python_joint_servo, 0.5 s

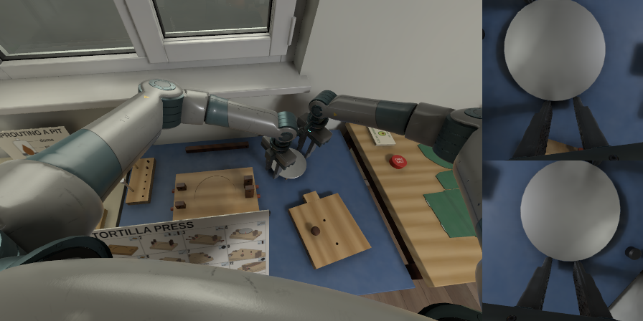R joints 73 26 -102 77 -102 68 102, 662 -166 28, 1 -1 -100, 73 69 0, 36. L joints 70 8 -103 86 71 -75 36, 546 -43 25, -1 2 -100, -73 -69 0, 36. Torso joints 765. Base. Head 9 57. Camera 126 11 737, 53 9 -84, 16 -99 0
right.servo_j([1.282, 0.454, -1.782, 1.350, -1.785, 1.190, 1.781])
right.gripper.move(0.036)
left.servo_j([1.228, 0.139, -1.792, 1.495, 1.240, -1.306, 0.629])
left.gripper.move(0.036)
torso.move(0.765)
base.move(0.000, 0.000, 0.000)
head.move(0.165, 0.996)

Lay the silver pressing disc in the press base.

right.servo_j([1.279, 0.450, -1.782, 1.361, -1.781, 1.191, 1.791])
left.servo_j([1.228, 0.130, -1.784, 1.472, 1.242, -1.296, 0.611])
